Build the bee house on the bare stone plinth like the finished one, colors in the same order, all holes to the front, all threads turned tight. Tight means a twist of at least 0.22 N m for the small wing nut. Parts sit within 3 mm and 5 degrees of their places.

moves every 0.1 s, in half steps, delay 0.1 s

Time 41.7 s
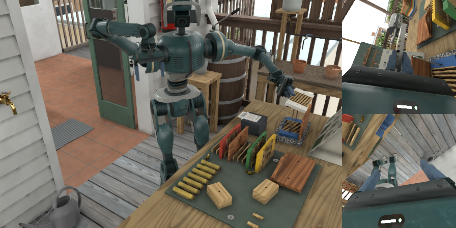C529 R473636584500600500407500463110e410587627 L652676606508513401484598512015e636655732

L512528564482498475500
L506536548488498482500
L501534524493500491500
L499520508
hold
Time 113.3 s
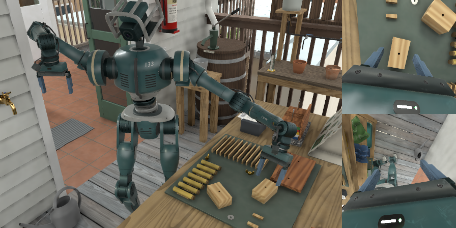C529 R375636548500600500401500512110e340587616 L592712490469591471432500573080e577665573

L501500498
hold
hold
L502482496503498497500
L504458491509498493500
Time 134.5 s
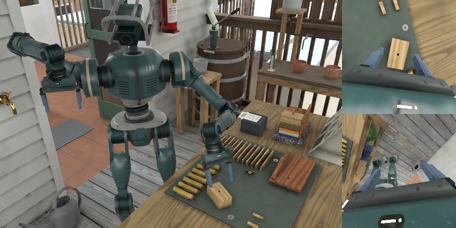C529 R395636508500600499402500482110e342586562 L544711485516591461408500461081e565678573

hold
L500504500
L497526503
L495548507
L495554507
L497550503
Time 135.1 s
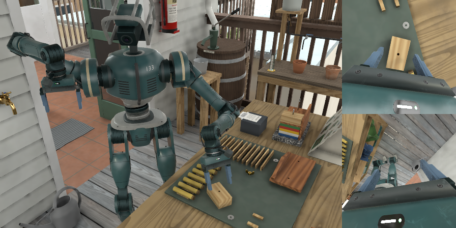C529 R395636508500600500402500482110e342586562 L544717485516591461408500461081e564680574

L498546499
L500542500
L502526501
hold
hold
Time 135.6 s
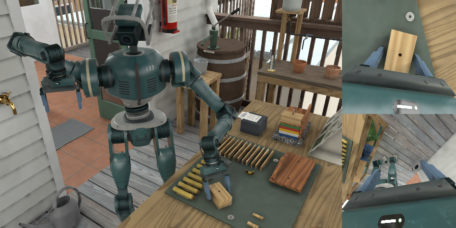C529 R395636508500600500402500482110e342586562 L543728486516591461408500461081e563683576

L500498500502502501460
L500500500502502501460
L500500500500500500460
L500500500500498500460
L500500500500500500460
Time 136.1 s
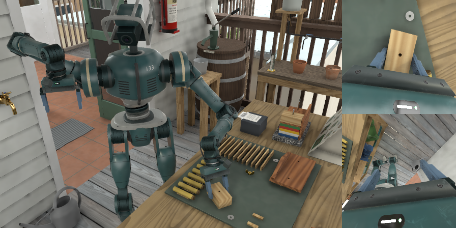C529 R395636508500600500402500482110e342586562 L543728486516591462408500462059e563683576

L500500500500500500490
L500500500500500500490
L500500500500500500490
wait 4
L500474500
L502448501
L511424509500498500500
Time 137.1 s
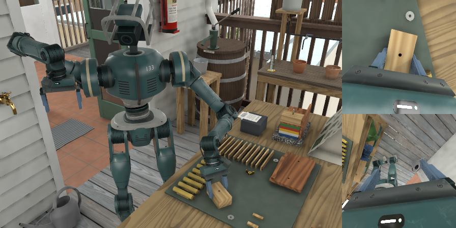C529 R395636508500600500402500482110e342586562 L543726486516591462408500461059e563682576

L522418525500496500500
L541430547500494500500
L559452566500492500500
L570466577501490498500
L573470580501490498500
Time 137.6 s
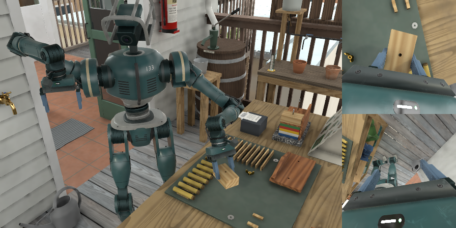C529 R395636508500600500402500482110e342586562 L552708495517591462410500457059e572675583

L573472580500490500500
L573472580500490500500
L573472580500490500500
L570474577502490501500
L562476569502492501500
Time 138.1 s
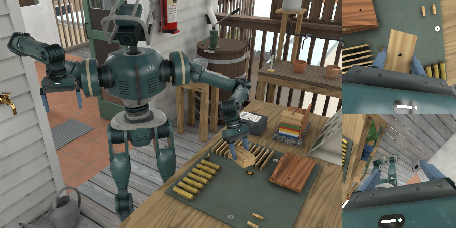C529 R395636508500600500402500482110e342586562 L572700517521591464414500449059e585657607

L551478558500494500500
L551480558501494498500e486334538
L562478569501492498500e469358539
L572474578500490500500
L574474583500488500500
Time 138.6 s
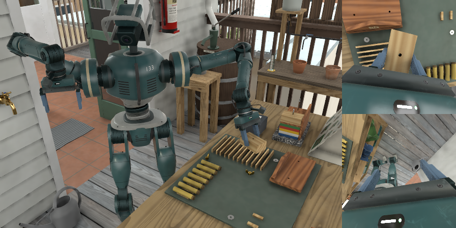C529 R395636508500600500402500482110e342587562 L587695534524591466418500443059e584615622

L573476580500490500500
L574478581500490500500
L573480580503490499500
L570480581503490499500
L572482582500490500500
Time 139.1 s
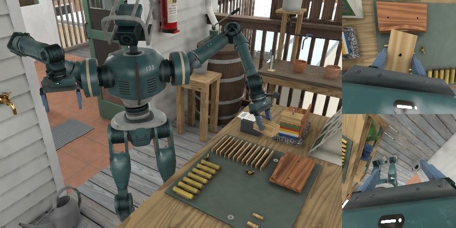C529 R395636508500600500402500482110e342586562 L608688556527591468424500435059e573597633

L572482582500490500500
L572482582501490498500
L572484582501490498500
L574484583500490500500
L572486582502490501500
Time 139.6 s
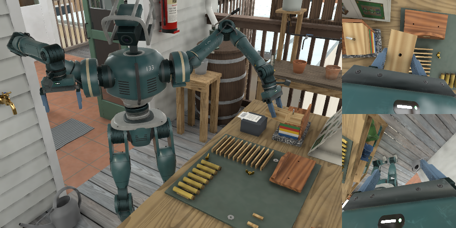C529 R395636508500600500402500482110e342586562 L627683578530591471431500428059e567597644

L572486582503490499500
L572486582501490498500
L571488584500488500500
L571490584500488500500e511536511
L572490582501490498500e515540506
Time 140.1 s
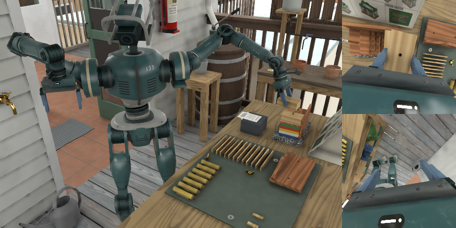C529 R395636508500600500402500482110e342586562 L647680601533591474438500422059e567604651

L571490584501490498500
L571492584500490500500
L570494581500490500500
L561500571501490498500
L541516547
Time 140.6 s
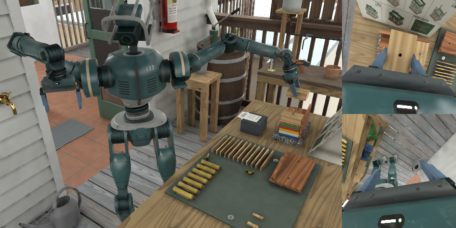C529 R395636508500600500402500482110e342586562 L666678623534591477445499416059e574616648

L521526526503496499500
L509516510
hold
L500498500
hold
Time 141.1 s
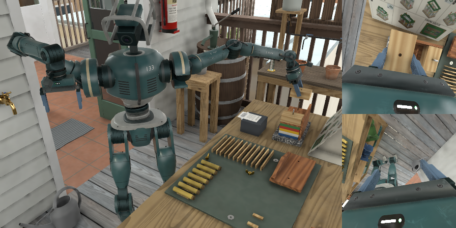C529 R395636508500600499402500482110e342586562 L672681630536591479448501415059e577622644

L500500500
L500506500
L502510501498500499500
L502510501
L502510501
L500510500
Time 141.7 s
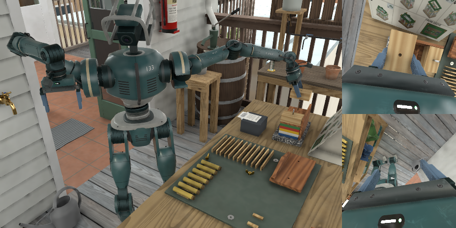C529 R395636508500600500402500482110e342586562 L672683630536591478448500415059e578623644

L500510500
L500510500
L500510500
L498510499
L498510499
